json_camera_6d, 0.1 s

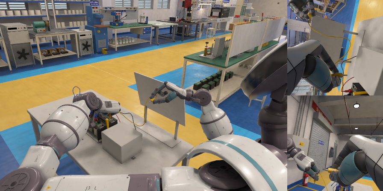R 57 16 1058, -85 49 17, -49 -87 9, 0, tips 22 43 153, 24 70 155, 9 56 79. L -186 101 1104, -21 35 91, -92 23 -30, 0, tips 22 -42 152, 25 -69 154, 9 -56 78. Base. Camera 920, 3 -90 -44
{"right": {"position": [0.057, 0.016, 1.058], "rotation": [-0.197, 0.006, -0.980, -0.486, -0.869, 0.092], "gripper": 0.000, "thumb": [0.022, 0.043, 0.153], "index": [0.024, 0.070, 0.155], "middle": [0.009, 0.056, 0.079]}, "left": {"position": [-0.186, 0.101, 1.104], "rotation": [0.318, 0.907, -0.276, -0.925, 0.233, -0.301], "gripper": 0.000, "thumb": [0.022, -0.042, 0.152], "index": [0.025, -0.069, 0.154], "middle": [0.009, -0.056, 0.078]}, "base": [0.000, 0.000, 0.000]}

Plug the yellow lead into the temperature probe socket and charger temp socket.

{"right": {"position": [0.055, 0.036, 1.076], "rotation": [-0.218, 0.010, -0.976, -0.471, -0.877, 0.096], "gripper": 0.000, "thumb": [0.023, 0.054, 0.150], "index": [0.026, 0.057, 0.151], "middle": [0.009, 0.055, 0.079]}, "left": {"position": [-0.199, 0.096, 1.160], "rotation": [0.338, 0.904, -0.263, -0.912, 0.246, -0.327], "gripper": 0.000, "thumb": [0.024, -0.053, 0.149], "index": [0.026, -0.059, 0.150], "middle": [0.009, -0.056, 0.078]}, "base": [0.000, 0.000, 0.000]}
